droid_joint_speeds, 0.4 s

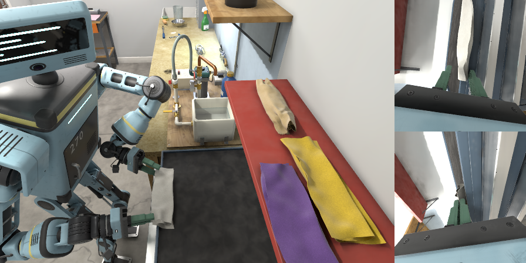R joints -10 18 8 139 -138 35 -110, 405 -249 30, 92 35 -17, -15 -6 -99, 2. L joints 107 -8 -133 125 7 -110 46, 377 -42 18, 94 -26 -23, -22 6 -97, 40. Torso joints 484. Base. Camera 590 -599 746, -6 74 -67, 100 9 0

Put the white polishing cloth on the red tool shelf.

[0.00, 0.00, 0.00, 0.00, 0.00, 0.00, 0.00, 1.00, 0.01, 0.02, 0.00, 0.00, -0.01, 0.02, 0.00, 0.63, 0.000, 0.000, 0.000, 0.000]
